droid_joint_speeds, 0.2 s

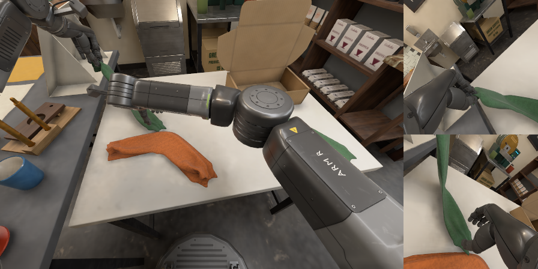R joints 97 -16 -90 62 49 -84 89, 562 191 16, 5 5 -100, 99 -14 5, 47, tips 15 16 125, 21 78 126, 4 78 126, -12 78 122, -28 80 109. L joints 96 43 -56 63 63 -79 14, 684 368 164, 5 0 -100, -100 1 -5, 0, tips 15 -37 125, 22 -52 126, 3 -51 126, -13 -47 122, -28 -49 109. Torso joints 196. Base. Head 0 43. Camera 148 3 424, 62 0 -78, 0 -100 0

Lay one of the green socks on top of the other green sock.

[-0.14, -0.06, -0.08, -0.12, -0.10, 0.11, 0.02, 0.52, 0.000, 0.000, 0.000, 0.000, 0.000, 0.000, 0.000, 0.000, 0.000, 0.000, 0.000, 0.000, 0.000, 0.000, 0.000, 0.00, 0.00, 0.00, 0.00, 0.00, 0.00, 0.00, 1.00, 0.000, 0.000, 0.000, 0.000, 0.000, 0.000, 0.000, 0.000, 0.000, 0.000, 0.000, 0.000, 0.000, 0.000, 0.000, 0.000, 0.000, 0.000, 0.00, 0.00, 0.00]
